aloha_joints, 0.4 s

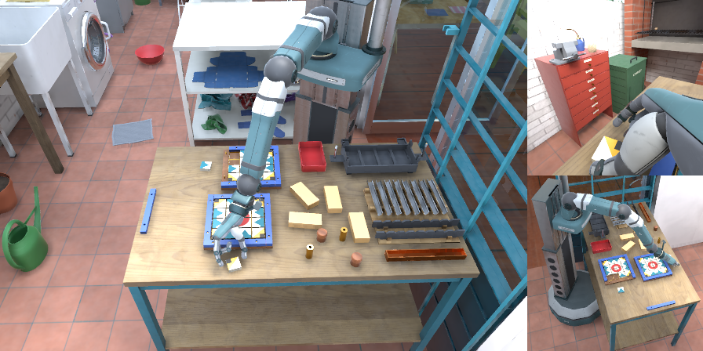R joints -5 87 61 -22 57, 800 101 37, 41 54 -73, 80 -61 0, 38, tips 15 10 125, 15 84 126, 6 43 74. Torso joints 818. Base. Camera 1339 546 1067, -61 -37 -70, -52 85 0
[-0.086, 1.519, 1.067, -0.391, 1.000, 0.40, 0.015, 0.010, 0.125, 0.015, 0.084, 0.126, 0.006, 0.043, 0.074, 0.818, 0.000, 0.000, 0.000]

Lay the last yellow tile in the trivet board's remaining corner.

[-0.085, 1.600, 1.032, -0.534, 1.112, 0.32, 0.015, 0.015, 0.125, 0.015, 0.076, 0.126, 0.006, 0.043, 0.074, 0.818, 0.000, 0.000, 0.000]
